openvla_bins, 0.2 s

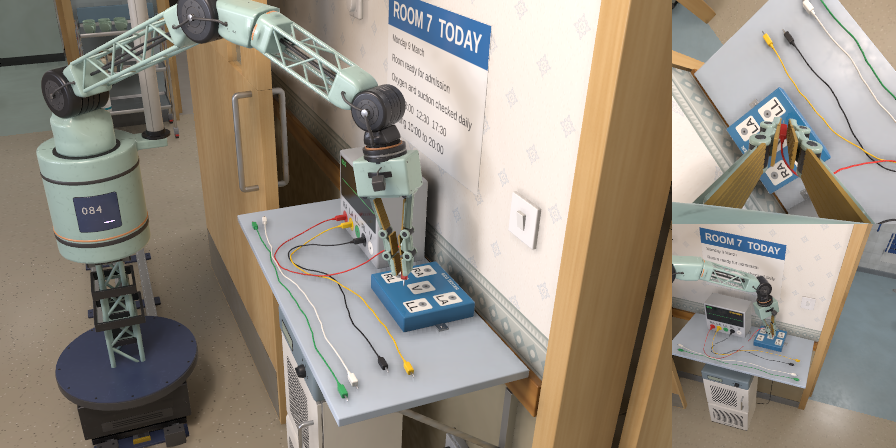R 140 85 1485, 16 94 29, -88 1 47, 12. Camera 883, -2 -89 -46

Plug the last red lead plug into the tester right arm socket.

143 118 149 167 142 125 0
